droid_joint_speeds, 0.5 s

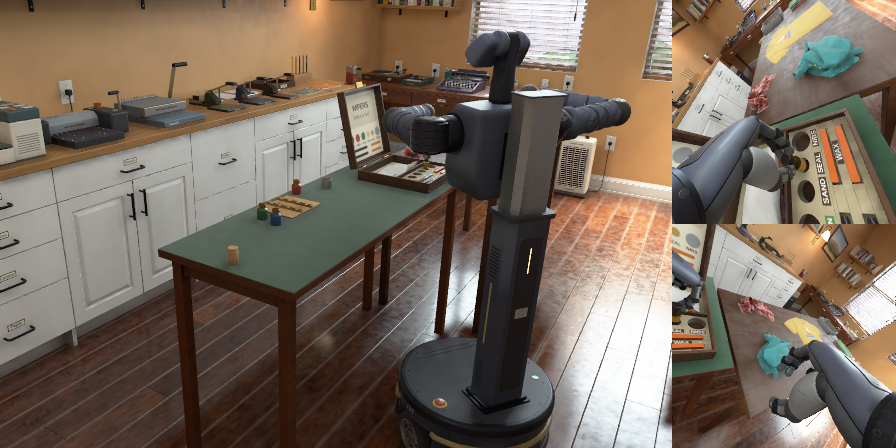R joints 122 84 -115 120 60 -62 52, 520 -399 983, 17 -3 -98, 97 -16 18, 39, tips 15 20 124, 24 74 126, 7 74 125, -10 40 66, -21 39 59. L joints 86 -8 -92 46 73 -51 25, 669 -151 869, 0 0 -100, -82 57 0, 13, tips 14 -31 124, 24 -59 126, 6 -59 125, -10 -43 56, -22 -42 51. Torso joints 613. Base. Camera -1413 1160 1510, 85 -37 -37, -39 -92 3

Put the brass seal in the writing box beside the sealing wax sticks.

[0.00, 0.00, 0.00, 0.00, 0.00, 0.00, 0.00, 0.59, 0.000, 0.000, 0.000, 0.000, 0.000, 0.000, 0.000, 0.000, 0.000, 0.000, 0.000, 0.000, 0.000, 0.000, 0.000, -0.03, -0.01, 0.00, -0.03, -0.01, 0.02, -0.01, 1.00, 0.000, 0.000, 0.000, 0.000, 0.000, 0.000, 0.000, 0.000, 0.000, 0.000, 0.000, 0.000, 0.000, 0.000, 0.000, 0.000, 0.000, 0.000, 0.000]
